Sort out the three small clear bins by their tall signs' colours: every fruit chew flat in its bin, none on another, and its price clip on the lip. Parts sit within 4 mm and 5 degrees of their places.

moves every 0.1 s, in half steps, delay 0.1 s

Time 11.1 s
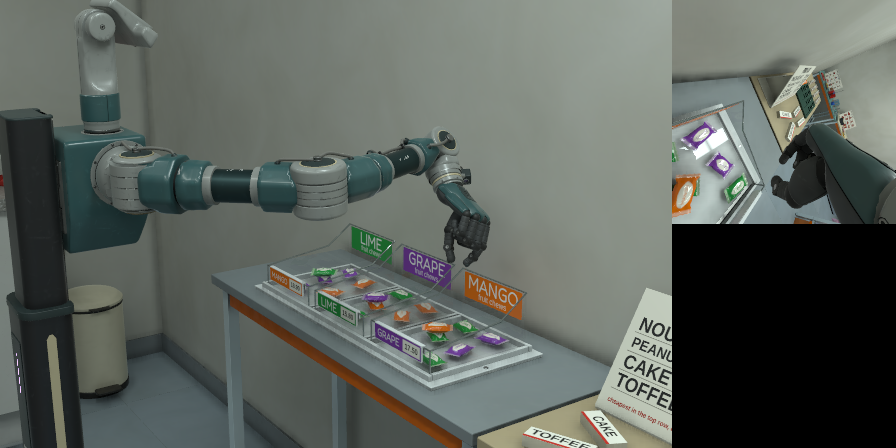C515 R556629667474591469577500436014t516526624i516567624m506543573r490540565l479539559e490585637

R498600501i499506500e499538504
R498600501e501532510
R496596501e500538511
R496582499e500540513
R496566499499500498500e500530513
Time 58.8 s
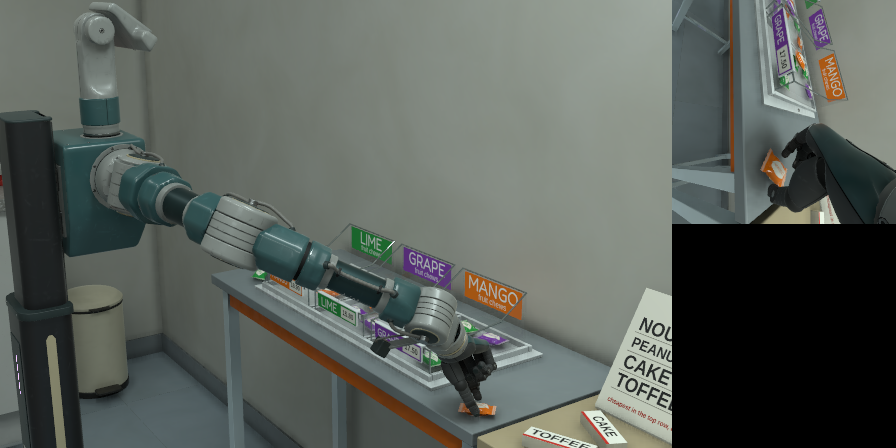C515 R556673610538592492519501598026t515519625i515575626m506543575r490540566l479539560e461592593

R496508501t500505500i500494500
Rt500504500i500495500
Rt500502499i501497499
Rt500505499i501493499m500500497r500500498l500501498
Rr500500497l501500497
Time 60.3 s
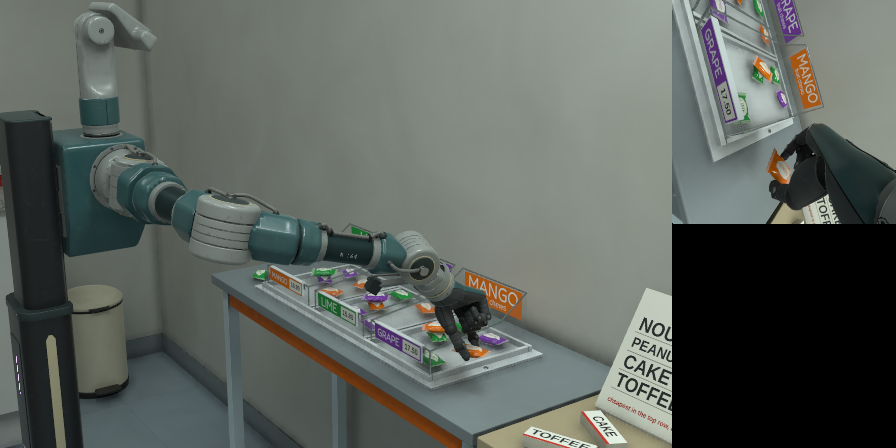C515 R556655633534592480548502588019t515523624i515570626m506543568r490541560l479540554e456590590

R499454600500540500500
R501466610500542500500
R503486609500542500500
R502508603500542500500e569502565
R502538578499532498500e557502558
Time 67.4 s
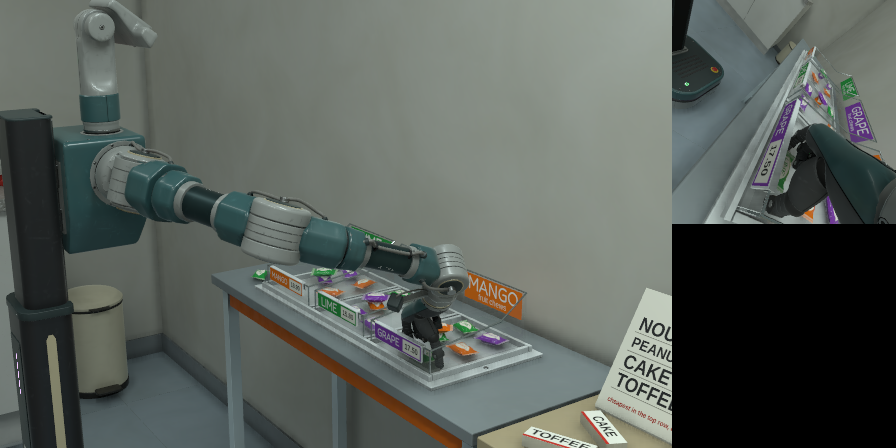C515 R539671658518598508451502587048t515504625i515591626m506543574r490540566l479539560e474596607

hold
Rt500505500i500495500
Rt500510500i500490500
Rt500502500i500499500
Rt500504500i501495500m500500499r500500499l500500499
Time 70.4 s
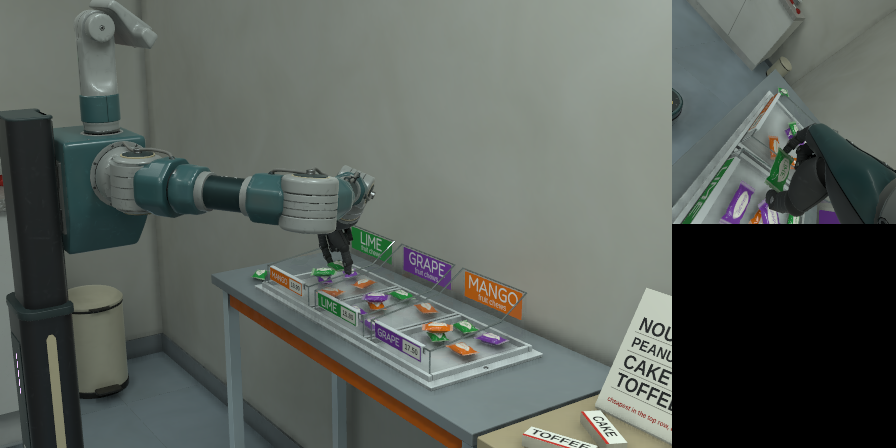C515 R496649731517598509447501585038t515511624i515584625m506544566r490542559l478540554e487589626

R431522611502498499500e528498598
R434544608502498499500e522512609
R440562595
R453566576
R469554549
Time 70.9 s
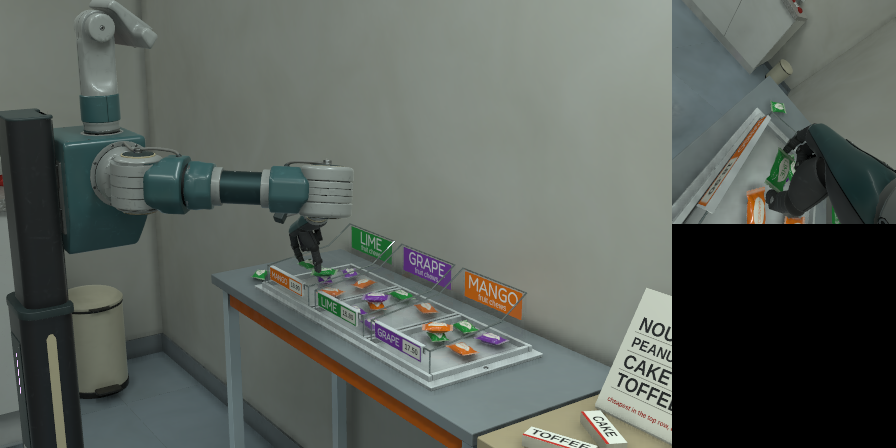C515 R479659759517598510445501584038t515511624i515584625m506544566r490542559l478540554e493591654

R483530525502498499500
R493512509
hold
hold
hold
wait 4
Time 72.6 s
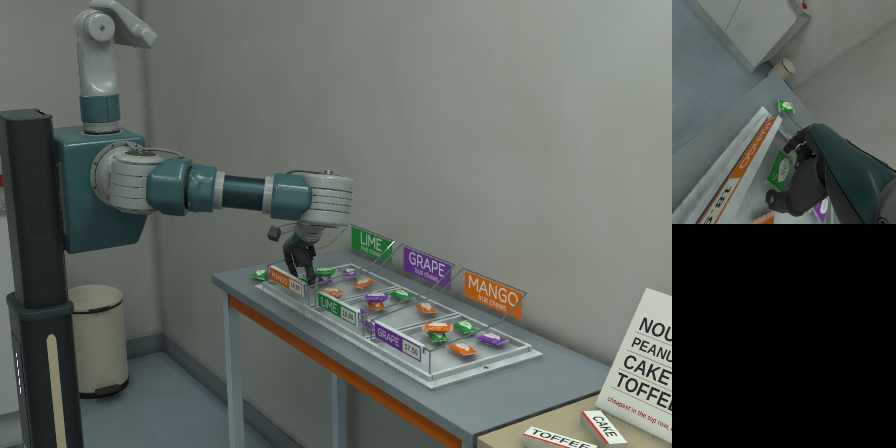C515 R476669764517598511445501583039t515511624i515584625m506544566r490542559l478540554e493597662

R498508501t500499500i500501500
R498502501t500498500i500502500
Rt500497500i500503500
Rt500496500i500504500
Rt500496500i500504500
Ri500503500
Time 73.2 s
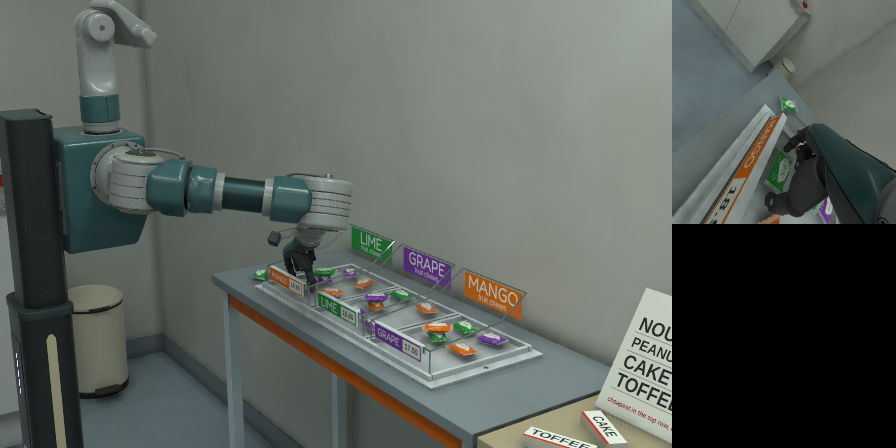C515 R476671764517598511445500583044t515507624i515587625m506544566r490542559l478540554e493599662

R498498501i500503500e501492502
R499484498500502500500
R501466497500508500500i500501500
R511448488500524500500i500498500m500499504r500500502l500499502
R522438479500542500500t500503500i500497500m500499508r500498507l501499506
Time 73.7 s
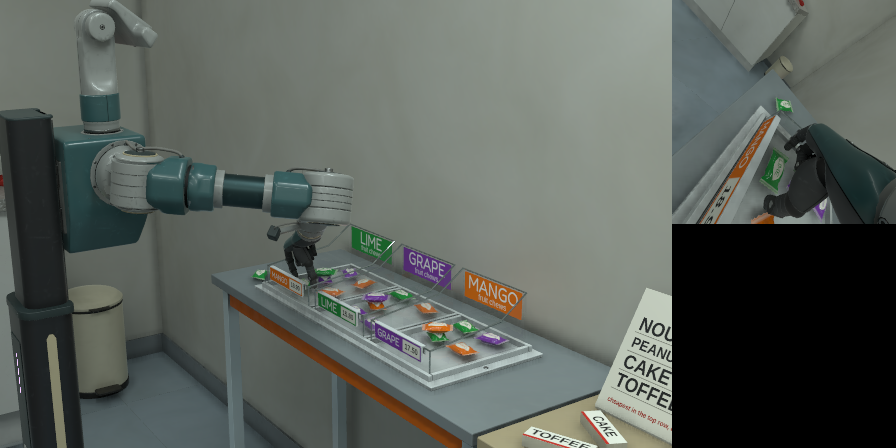C515 R477667763518598510449500586048t515504624i514591625m506544566r490542559l478540554e493596662

R530456470498558501500t500509500i500492500
R534480469498568501500t500512500i500488500
R536496470500572500500t500503500i500496500
R536502470499572498500t500505500i501495500m500500497r500500498l500500497
R533516473499564498500t500502500i500496500m500500501r500501500l500499500
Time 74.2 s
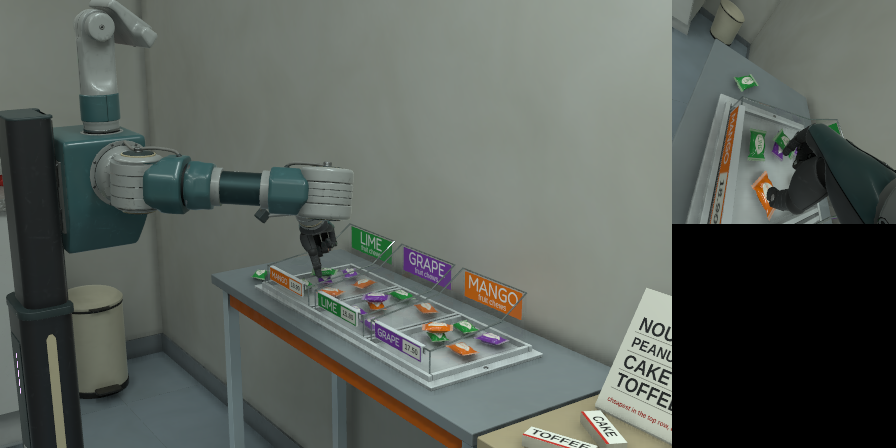C515 R487659755520598499503501600034t515513624i515581625m506543574r490540566l479539560e493591653

R526530478500554500500t500503500i500496500m500500501r500500501l500500501
R516528486500534500500i500497500r500500501l500500501
R506516494499516498500t501506499i501494499m500500498r500500498l500501498
Rt500501500i500499500m500501500r500501500l501500500
Ri500502500m500500501r500500501
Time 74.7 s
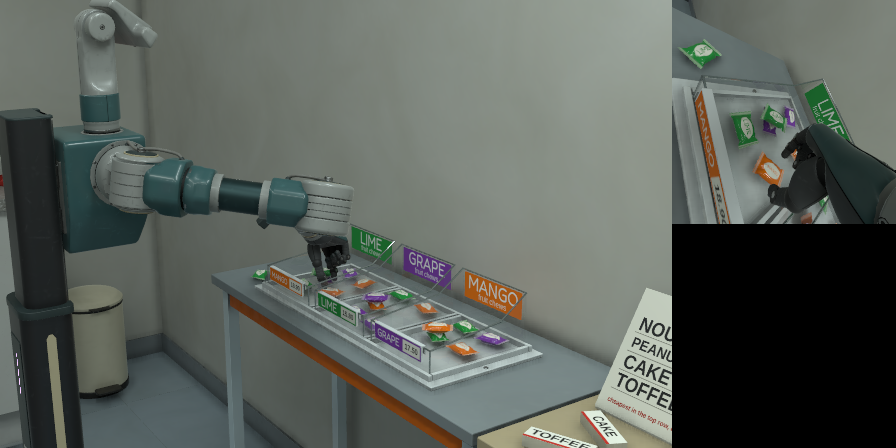C515 R492665751519598492536500593024t515519624i515573625m506543573r490540565l478540558e492598652

R496500501500500500500l500500501
hold
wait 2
R498508501e501498502
R499516503
R499524503
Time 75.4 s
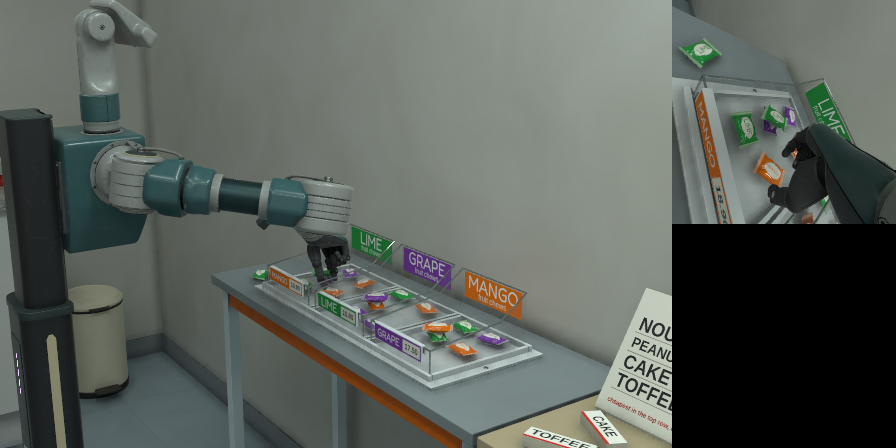C515 R492665751519598492536500593028t515517624i515576625m506543574r490540566l478539559e493598653

R498528501t500503500i500498500
R497524499t500505500i500496500
R498516501t500505500i500496500
R496510501t500504500i500496500
Rt500504500i500496500
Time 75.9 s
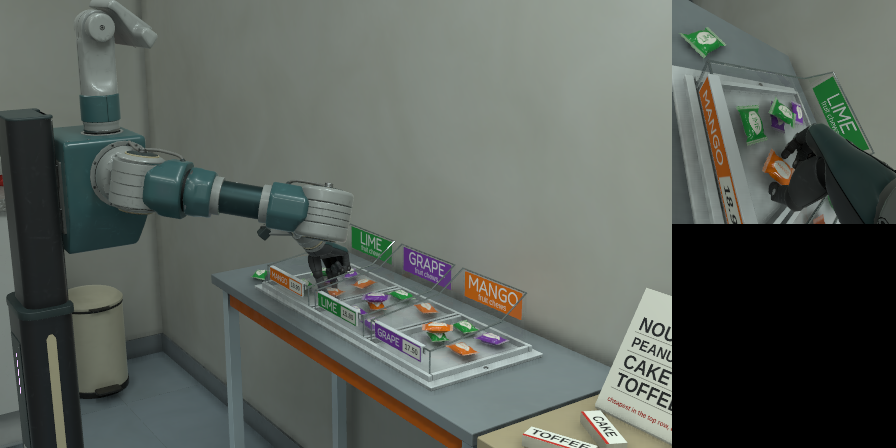C515 R492671751519598492536500593022t515521624i515573625m506543574r490540566l478539559e492601653

R497506499
Rt501504500i500495500
Rt501501500i500498500
Rt501505499i501496499m500500499r500500499l501500499
R497504497t501506499i501494499m500500497r500500497l501500497
R497490499t501507499
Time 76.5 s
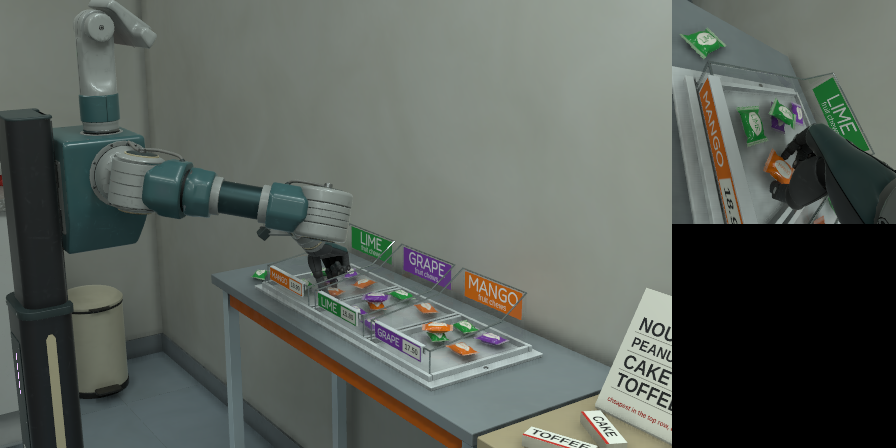C515 R492671751520598492536500593019t514523624i515572625m506543574r490540566l479539559e492601653

R497470499m500500497r500500497l500500497
R498434501t501505499i501495499m500500497r500500497e504462494
R496408501t501504499i501496499m500500497l500501498e506446492
R497396499500500500500r500501498e503444490
R502400493e502446480
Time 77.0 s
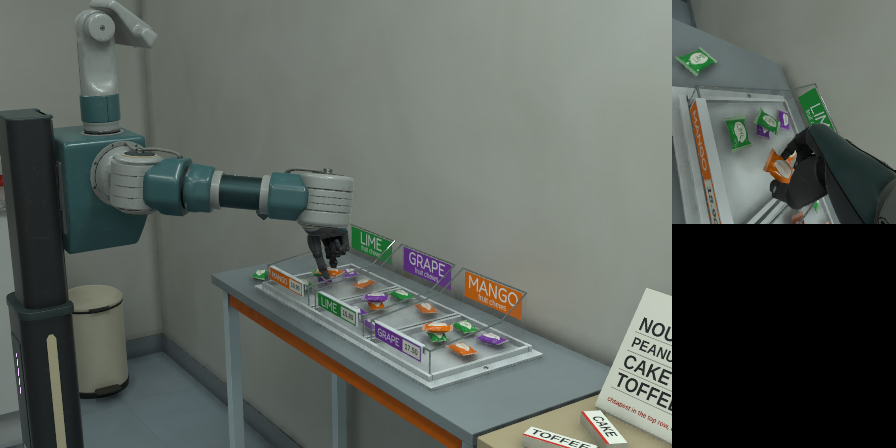C515 R492657751520598492536500593019t515524624i515571625m507543569r490540561l479540555e493594652

R513422472500506500500
R526452448500512500500
R543478419500516500500
R557494397500520500500
R564500386500524500500e465496396
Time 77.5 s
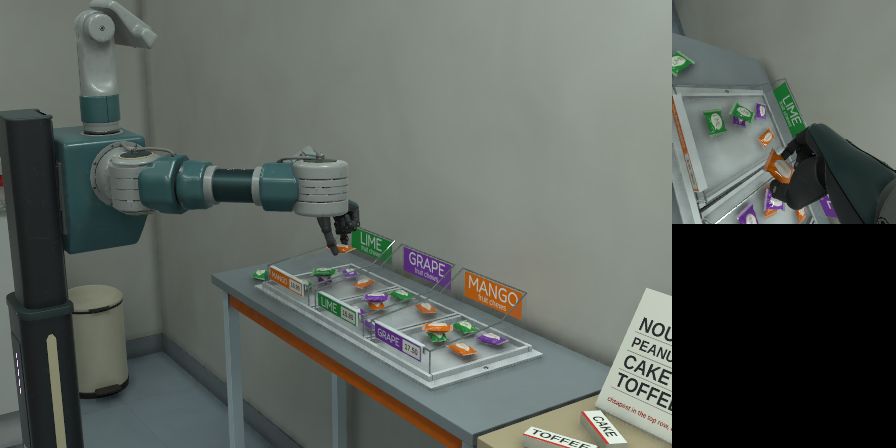C515 R500642737519598491545500589019t515524624i515571625m507543568r490541560l479540554e491586640

R565500384498524501500
R563498384498524501500
R562498382500524500500
R564498382500524500500
R564502382499524498500
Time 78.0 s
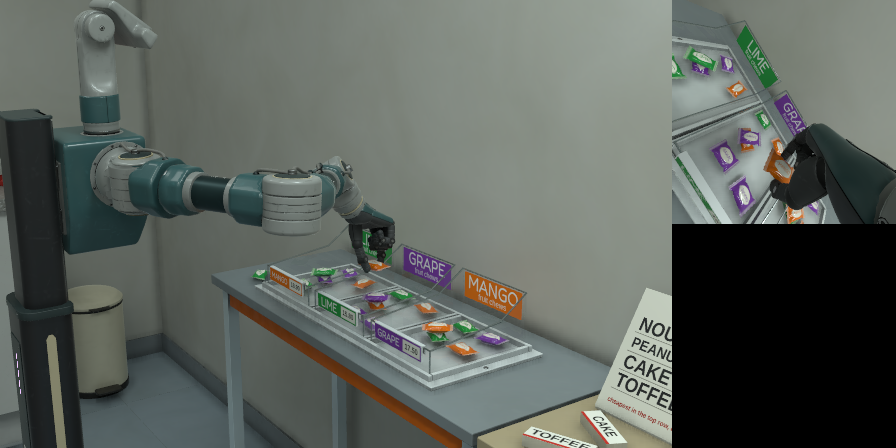C515 R518642706516598487563500577019t515524624i515571625m507543568r490541560l479540554e480586614

R565514384499524498500
R565532384500524500500e457504450
R565560384500524500500e463504462
R562584387497522499500
R551586404497518499500
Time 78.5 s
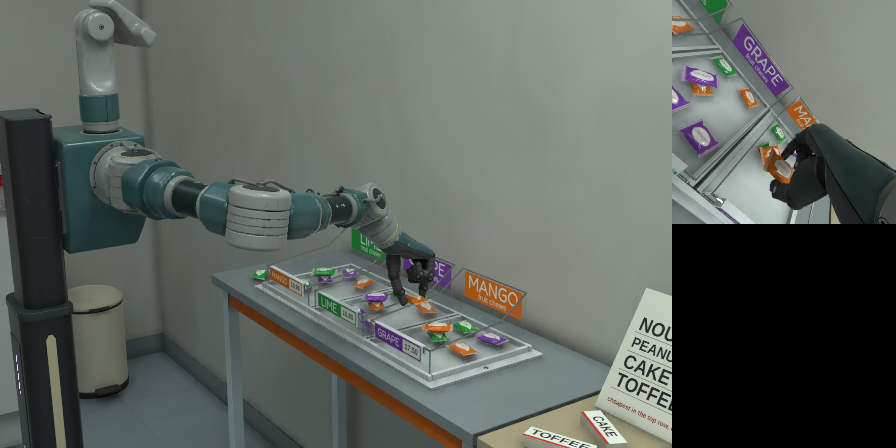C515 R536652675512598484579501562019t515524624i515571625m507543568r490541560l479540554e468588599

R538572427499514498500
R520544459499508498500i500495500
R507518483499504498500t500505499m500501499
R501502497t500504500
Ri501496499
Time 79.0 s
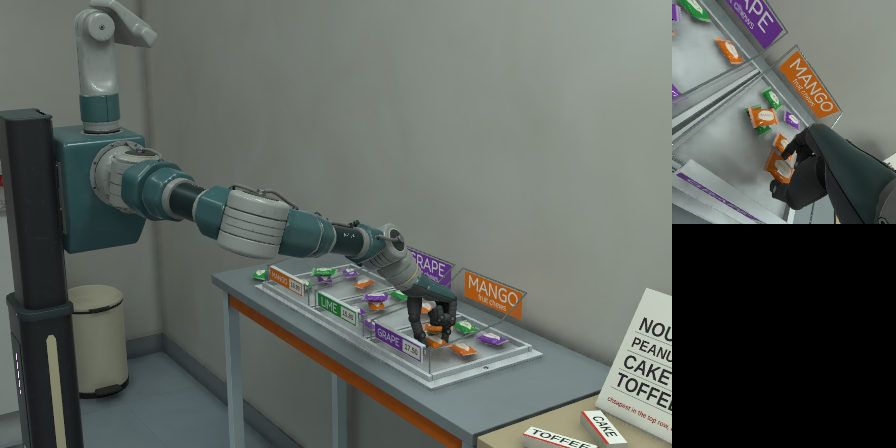C515 R544665661511598482584500555019t515524624i515571626m507544568r490541560l479540554e466590597

hold
Rm500500501
hold
R496498501
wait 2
R498506501
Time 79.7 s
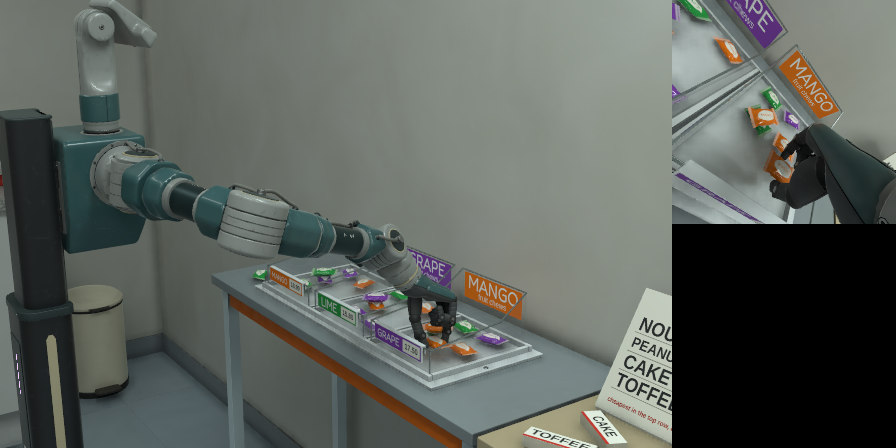C515 R544665662511598482584500555019t515524625i515571625m507544568r490541560l479540554e466590597

R496514501500502500500
R496520501
R498522501t500503499i500497499
R497520499t500501500i500499500
R496514499t500499500i500501500
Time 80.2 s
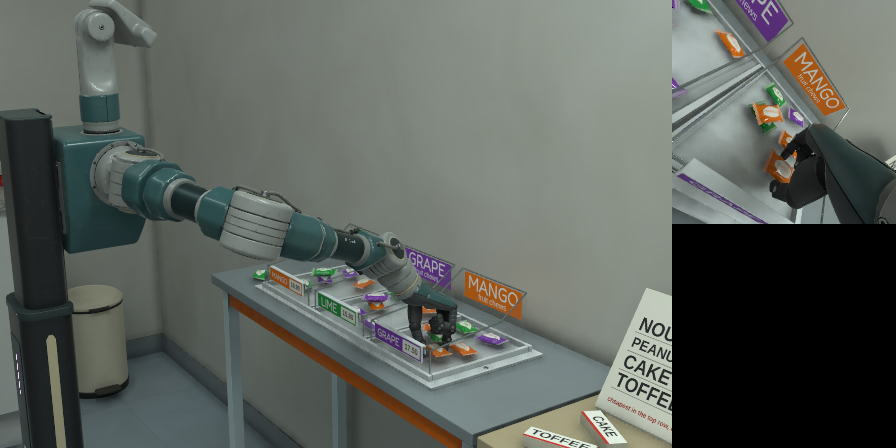C515 R544670662511598482584501554019t515523625i515571625m507544568r490541560l479540554e467591598

R496506501t500499500i500501500
Rt500498500i500502500
Rt500497500i500503500
Rt501497500
Rt501496500i500503500
hold
R498498501
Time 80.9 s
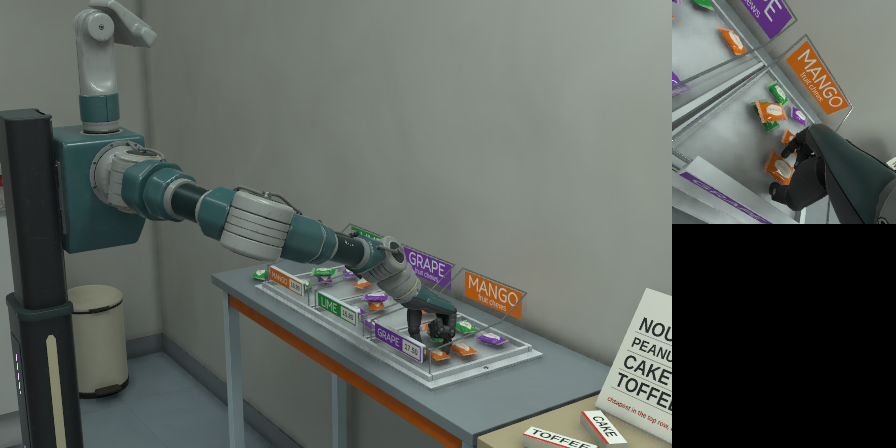C515 R544671662511598482584500554025t514520624i515575625m507544568r490541560l479540554e467591599

R499486503501498502500
R498468507501494502500i501501500
R500446519503478503500i500499500m500500502r500500502l500500502
R503438533505460507500t500498500i499500500m500499504r500500504l500499503
R507452544506446511500t500499500i499500500m500499504r500500504l500498503
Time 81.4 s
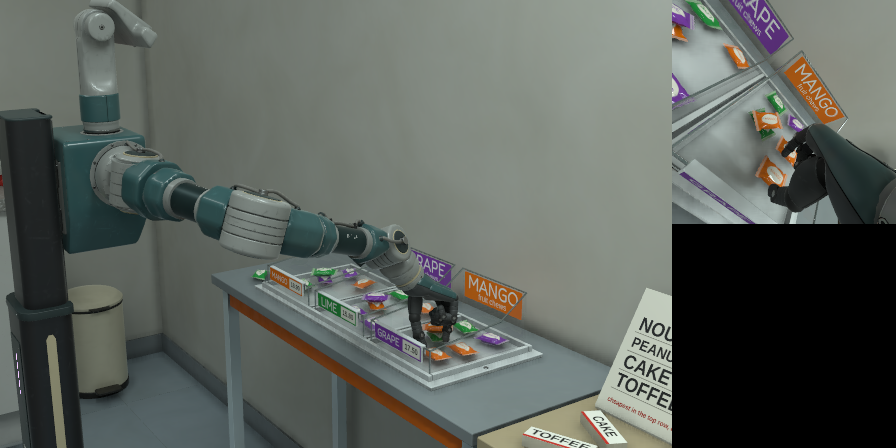C515 R544664664510598485578502563027t515518624i516576625m507544569r490541562l478540555e467590598

R509476554507438514500m500500503l501499503
R511492560509432514500m500500502r500500502l500500502e544502546
R508498559509432514500e550506559
R508502552508440512500l500500501
R503508544508450510500
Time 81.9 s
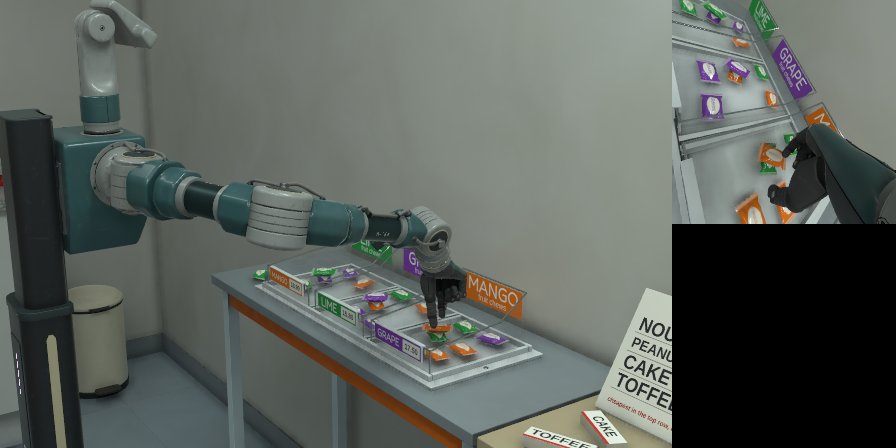C515 R546660679503600495530504595028t515517624i515576625m506543574r490541566l478539559e475590607

R499510528506468506500
R498508513503484501500
hold
R496500501500500500500
hold
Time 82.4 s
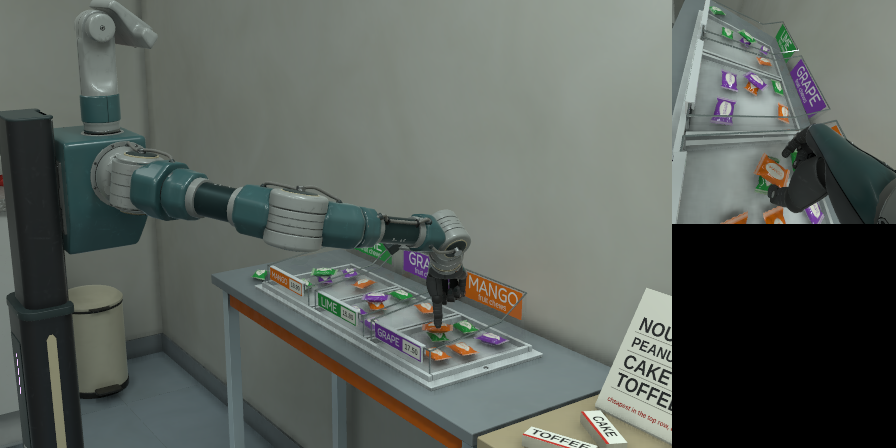C515 R547662684499600499510501599028t515517624i515576625m506543574r490541566l479539560e481593616

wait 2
R496504499502500499500
R496510499
R496518499502500499500
R496522501
R498516501
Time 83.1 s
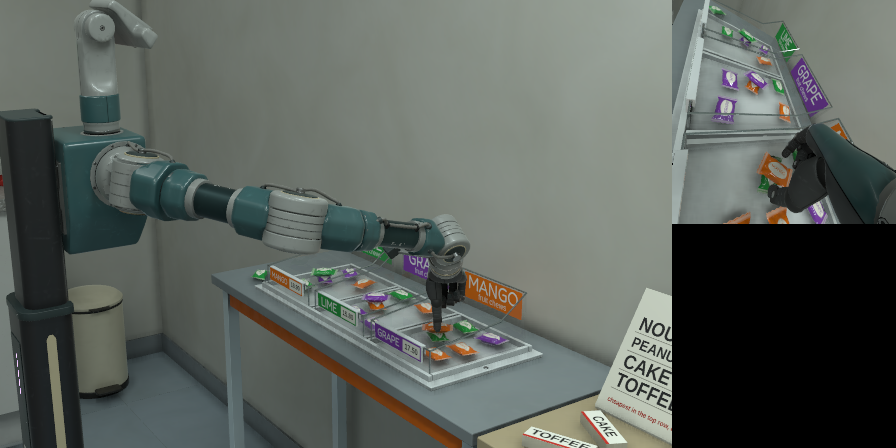C515 R547664684499600500511500599028t515517624i515576625m506543574r490541566l479539560e481595616

R498508501
hold
hold
R496498501
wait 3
Rt500505500i500496500
R496498499
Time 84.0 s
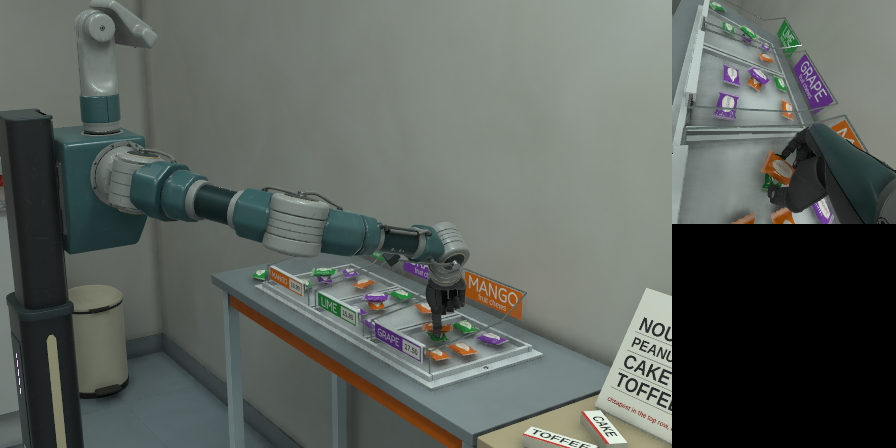C515 R547667684499600500511500599027t515517624i515576625m506543574r490541566l479539560e481596617

Rt500505500i500496500
Rt500504500i500496500
Rt500502500i500498500
Rm500500499r500500499l500500498
Rt500503499i500497499m500500498r500500498
Ri500497500m500500498
Rm500500498r500500498
Rl501501499
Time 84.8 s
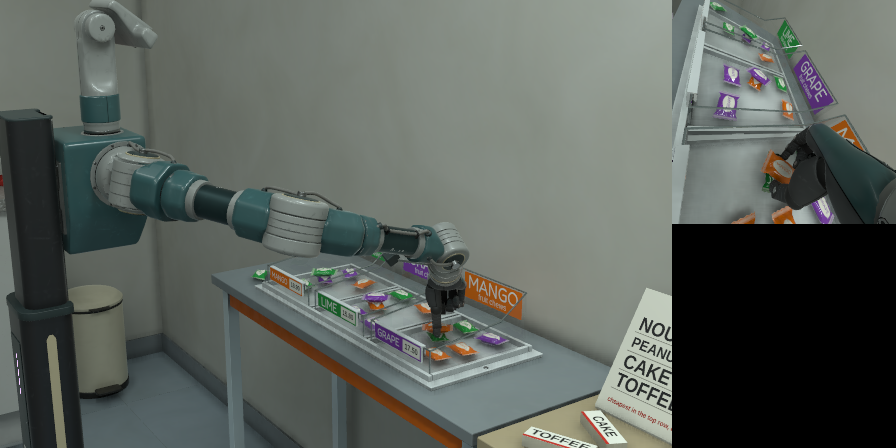C515 R546667684499600500511500599019t515523624i515571625m507543572r490541564l478539558e481596617

hold
hold
R494488500500508500500
R488476496500518500500
R480476490500534500500
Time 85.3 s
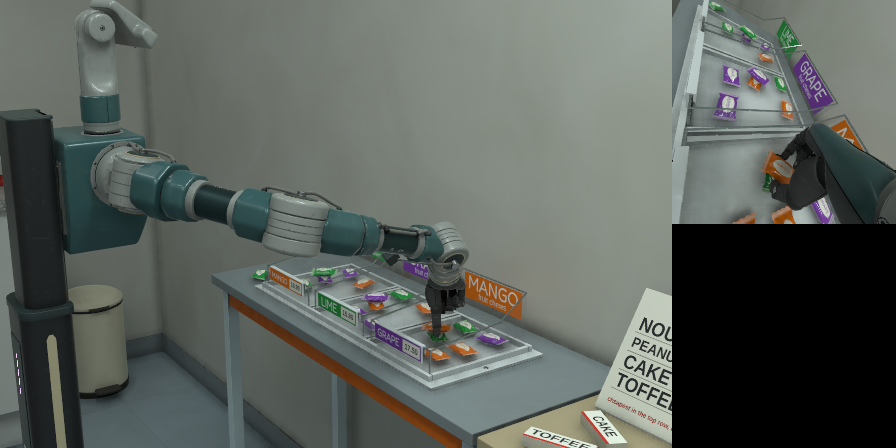C515 R546666684499600500513500599019t515523624i515571626m507543571r490541563l479540557e481595616

R472484487500548500500
R467492484500556500500
R465496485500560500500
R464498487501562502500
R466498487501560502500
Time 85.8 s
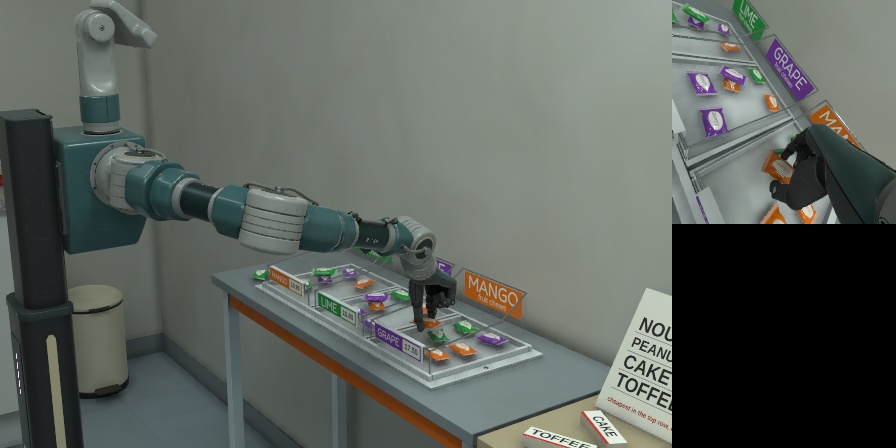C515 R540663680500600500553500585019t515523624i515571626m507543571r490541563l479540557e472591604

R471504489500552500500
R478512491500542500500
R485512495500528500500
R492508496498514501500e502494499
hold
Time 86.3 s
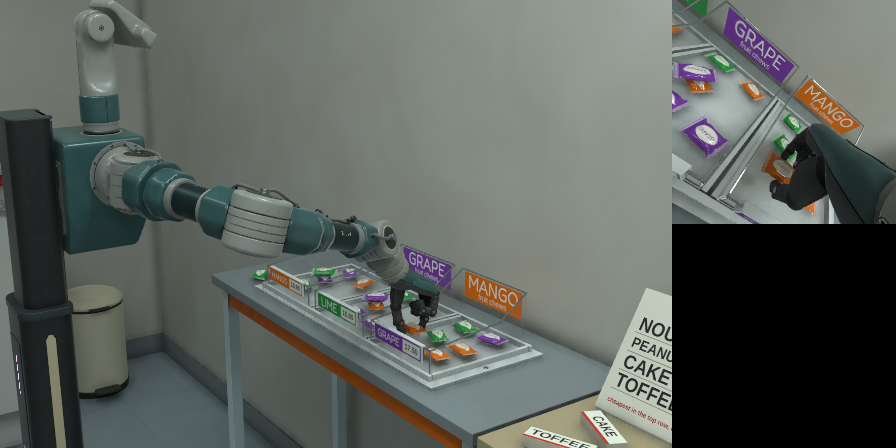C515 R534665677500600500583500556019t515523624i515571626m507543571r490541563l479540557e467590599

R496500501
R496500501500500500500
hold
hold
R498506501
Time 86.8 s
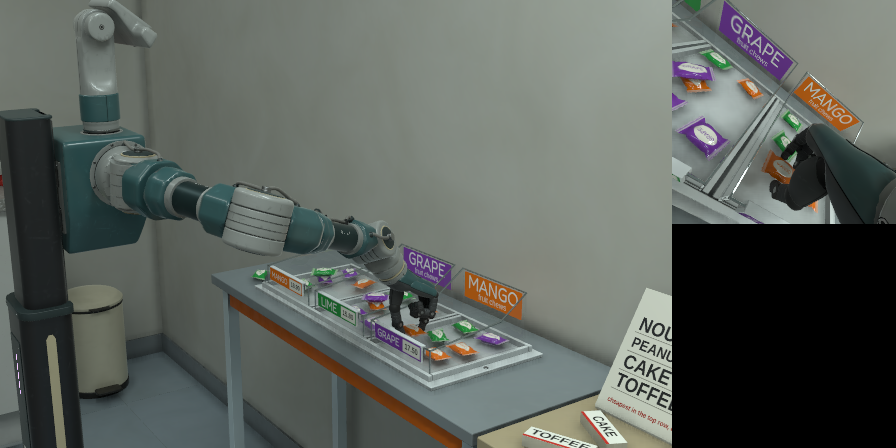C515 R534665677500600500584500554019t515523624i515571626m507543571r490541563l479540557e468589599

R497514499500498500500
R497522499
R498524501t500502500
R498520501t500501500i500499500
R496514501t500499500i500501500
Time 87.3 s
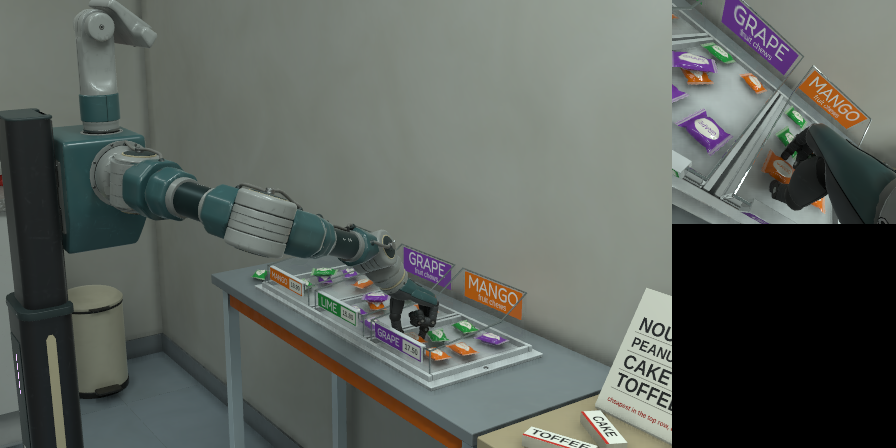C515 R534670677499600500584501555019t515523624i515571626m507543571r490541563l479540557e469590600

R496506501t500499500i500502500
R496502501t500498500i500503500
Rt500497500i500503500
Ri500504500
hold
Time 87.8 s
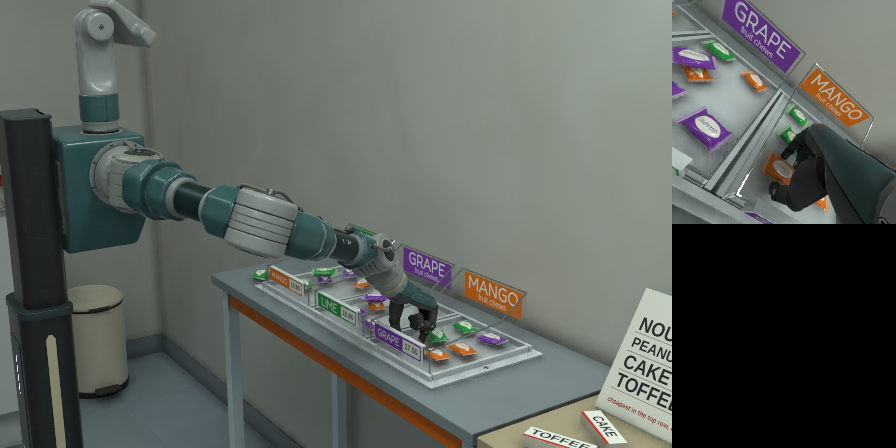C515 R534671677500600500584500554023t514520624i515573625m507543571r490541563l479540557e469591600

Rt500498500i500504500
R498498501
R501484502500504500500i500503501
R508466506500510500500
R528454518500530500500t500501500i500499500m500500501r500500501l500500501
R544456527500548500500t500499500i500499499m500500502r500500502
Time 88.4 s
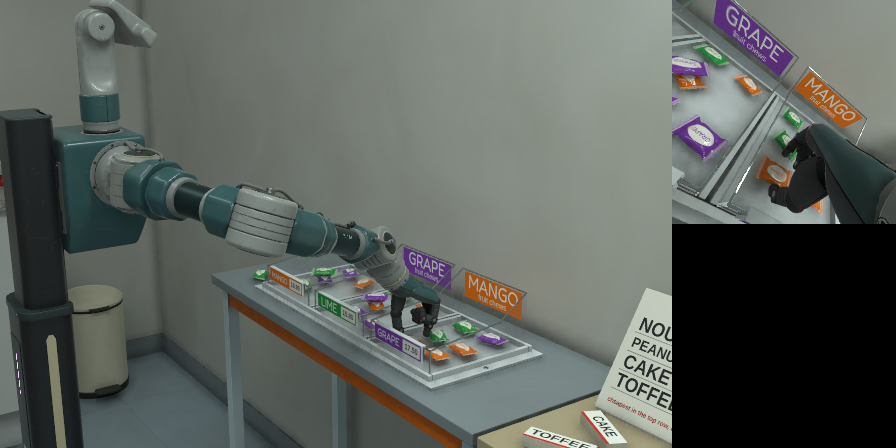C515 R535667677499600500587500549027t514518624i515577626m507543571r490541563l479540557e469590600

R552476533499554498500m500500503l500500502
R550498529499552498500r500500502e550502563
R533510520500536500500l500499501
R514508510500518500500t501500500l500499501
hold
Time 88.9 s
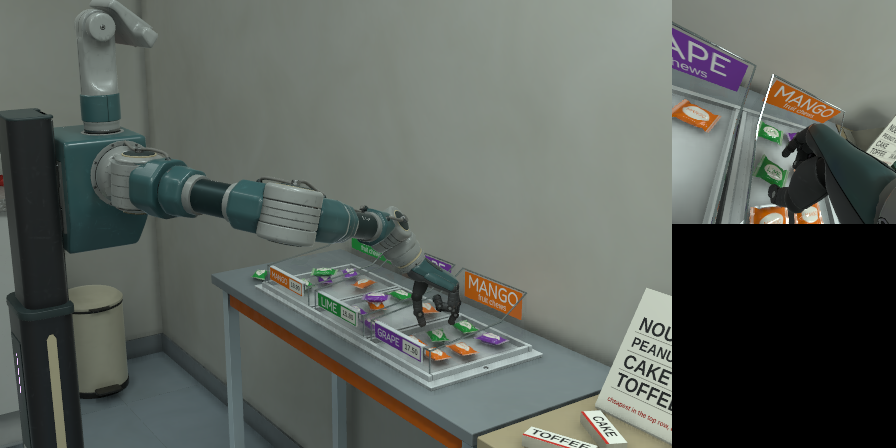C515 R547664684500600501599500511027t514518624i515576625m507543574r490540566l479539559e479590613

R497500499
hold
hold
hold
R498508501
R497516499497498499500
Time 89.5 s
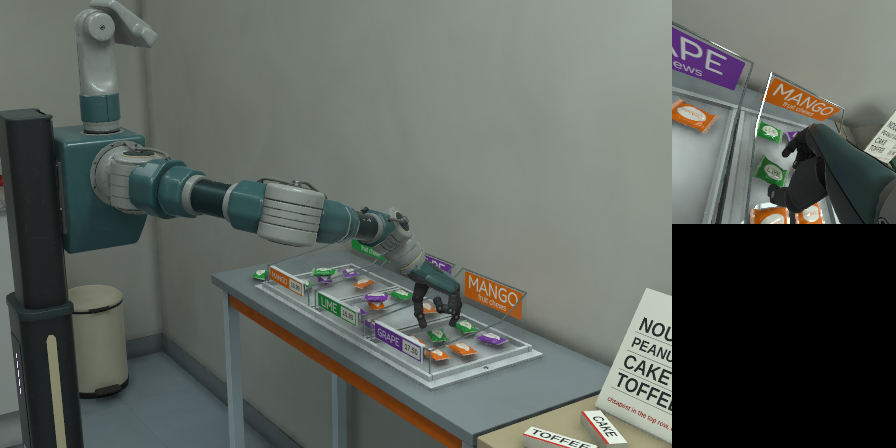C515 R548665684500600500600500510027t515518624i515576625m507543574r490540566l479539560e480591613

R497524499
R497526499t500502500i500498500
R497522499t500505500i500496500
R498516501i500496500
Rt500504500i500496500
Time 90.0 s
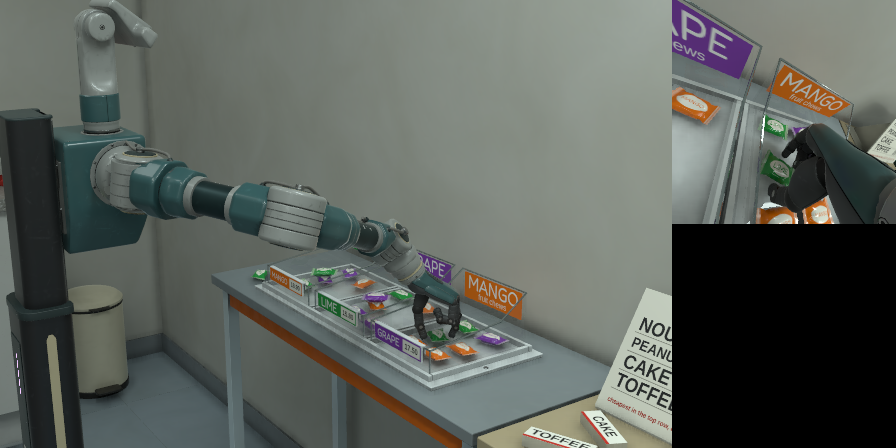C515 R548671683500600499599500511024t515520624i515575625m507543574r490540566l479539560e480593615

Rt500504500i500496500
Ri500496500
Rt500505500i500496500
Rt501503500i501498500
R496504499t501506499i501495499m500500497r500500497l500500498
R496502499l501500497
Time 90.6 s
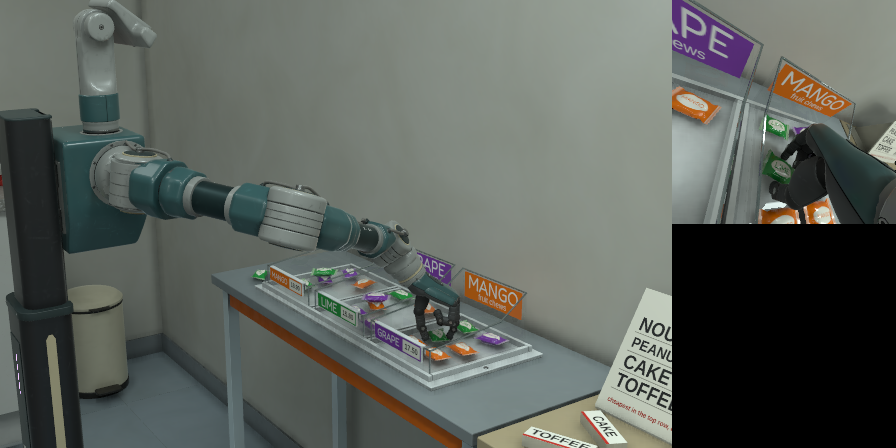C515 R548671684500600500599500511020t514522625i515570625m507543574r490540566l479539560e480593615

R496490499t501507499i500494499m500500497r500500497
R498472501m500500497r499500497l501500497
R498438501
R496410501i501494499m500500497r500501498l500501498
R490396508502498499500e492470484
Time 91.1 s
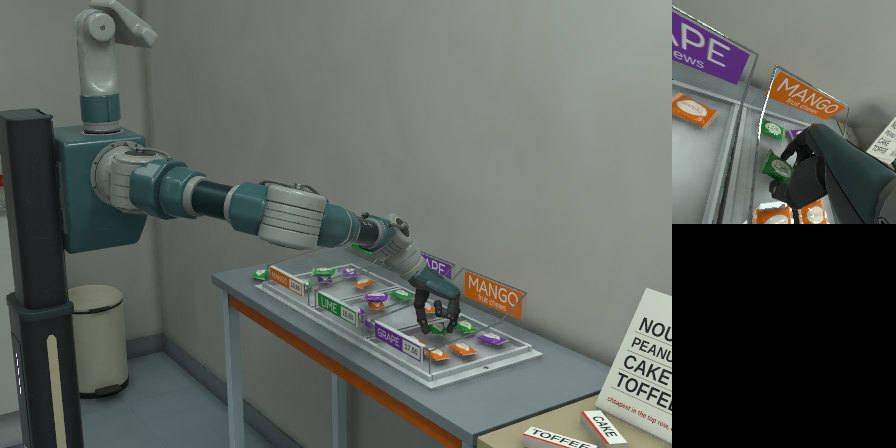C515 R548665684500600499599500511019t515523625i515570625m507543569r490540561l479539555e480591613

R483396517500496500500e494468494
R465408538500492500500m500501499r500501499l500501499
R445428562501488502500
R427456581501482502500
R416480593498480501500
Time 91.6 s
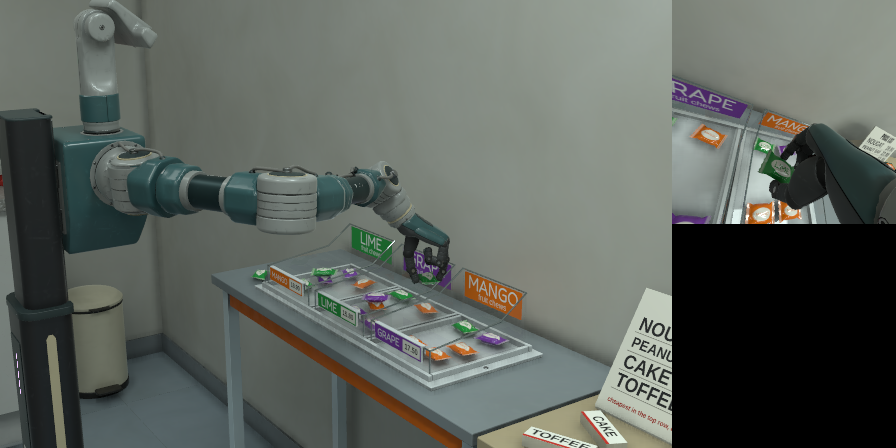C515 R541641691500600500599500516019t515523625i515570625m507544566r490542560l479541554e479585612

R411494597498478501500e525492542
R410500600500478500500e527490548
R409500598500478500500e529490558
R409500598501480502500
R411502597501480502500
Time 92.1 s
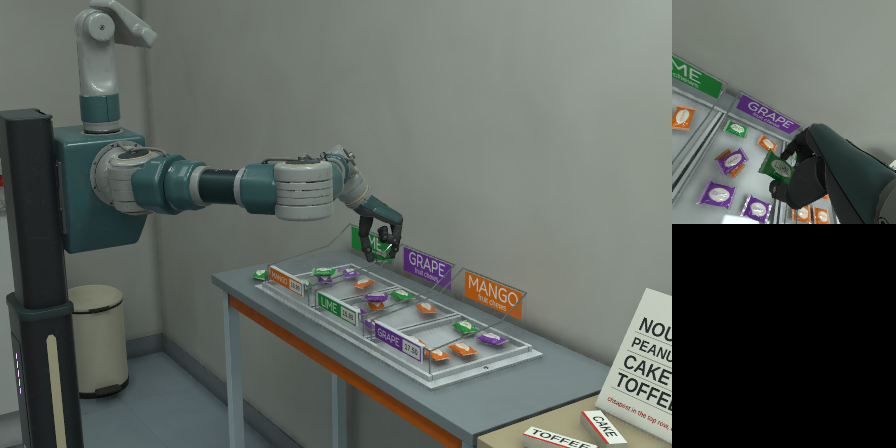C515 R518639716501600499594500535019t515523625i515570625m507544566r490542559l479541554e485582624

R411510597500478500500
R409530598500478500500e526510586
R413554595500480500500e523520594
R425580582500482500500e517538590
R439594566500486500500
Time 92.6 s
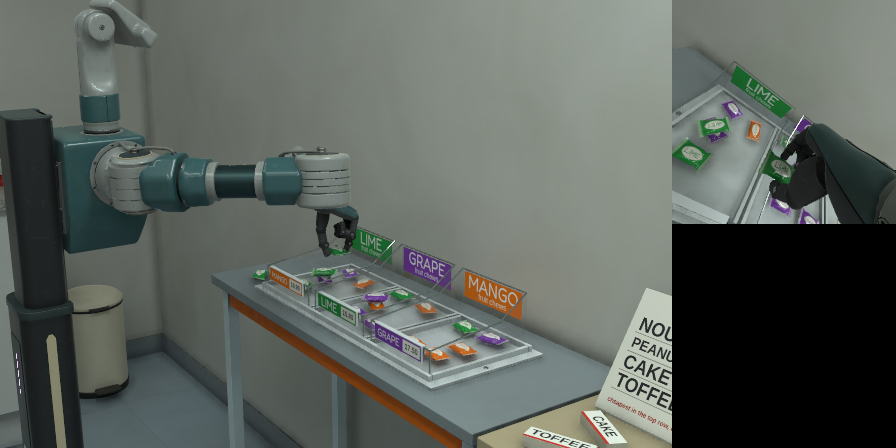C515 R495645741500600499585500552019t515523625i515570625m507544566r490542559l479541554e493584647

R459588540500490500500
R478566521
R491542505502498499500
R496518501
hold
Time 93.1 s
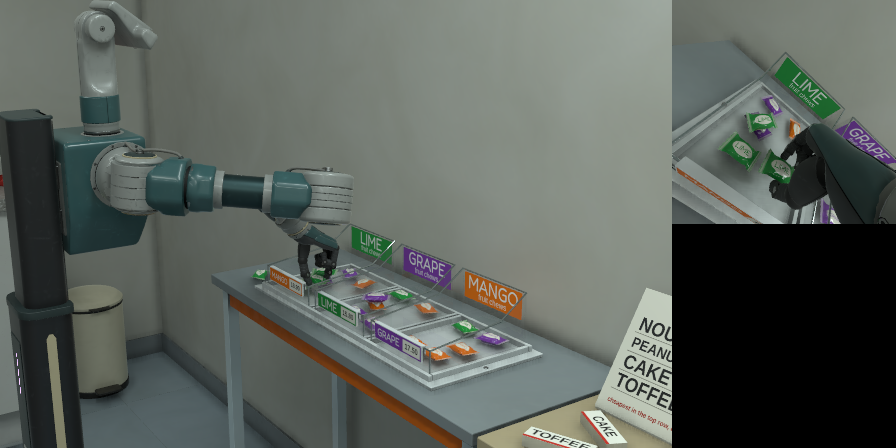C515 R485665751500600500581500559019t515523625i515570625m507544566r490542559l479541554e493596660

R498500501
hold
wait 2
R499506498500502500500e500496500
R501514496
R501520496500502500500
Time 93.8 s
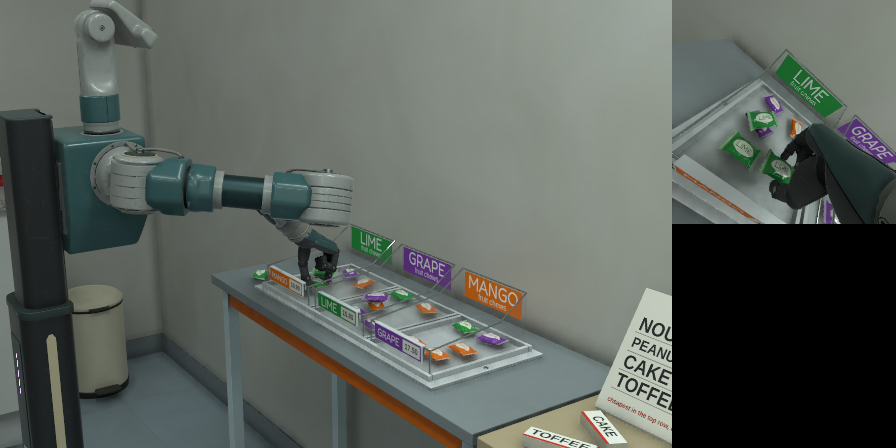C515 R486666751500600500581500558019t515523625i515570625m507544566r490542559l479541554e493596660

R501524497t500505499i500495499
R499520498t500502500i500498500
R498514501t500499500i500501500
R498506501t500499500i500501500
Rt500498500i500502500
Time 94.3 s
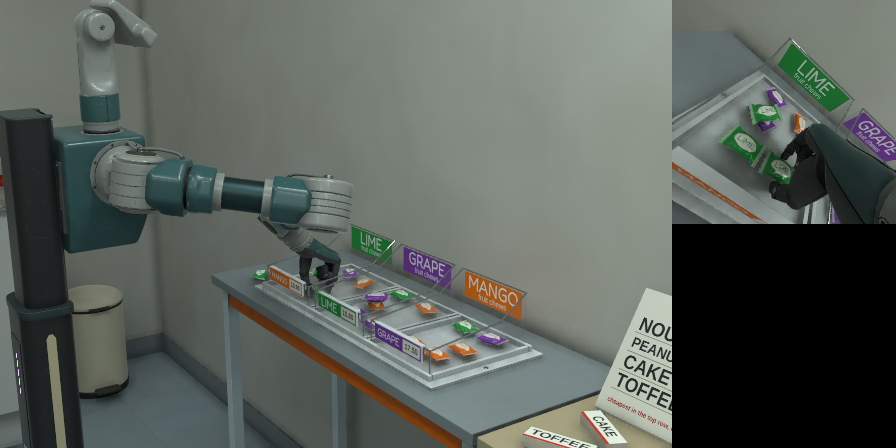C515 R486671750500600500582500558021t515522625i515571625m507544566r490542559l479541554e493599660

Rt500498500i500503500
Rt500497500i500504500
Rt500496500i500504500
Ri500504500
R498498501
R498488501
